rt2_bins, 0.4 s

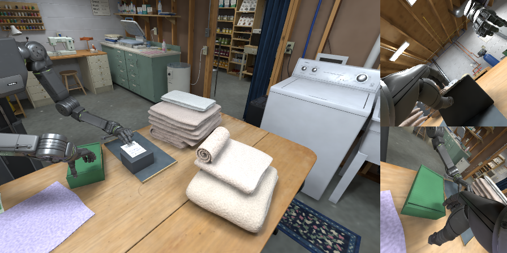R 564 -56 130, 0 0 -100, -32 95 1, 71, tips 13 -2 104, 18 81 105, 3 81 105, -10 82 102, -23 81 89. L 592 193 85, 79 -35 -50, -46 20 -87, 26, tips 13 -20 105, 20 -57 106, 6 -58 105, -8 -33 56, -18 -33 50. Base. Camera 1141 -419 654, -29 81 -51, 93 36 3

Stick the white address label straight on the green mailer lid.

0 128 128 128 128 128 128 31 128 128 128 128 128 128 128 128 128 128 128 128 128 128 128 128 128 128 128 128 128 219 128 125 128 128 133 128 128 132 128 128 128 128 128 128 128 128 128 128
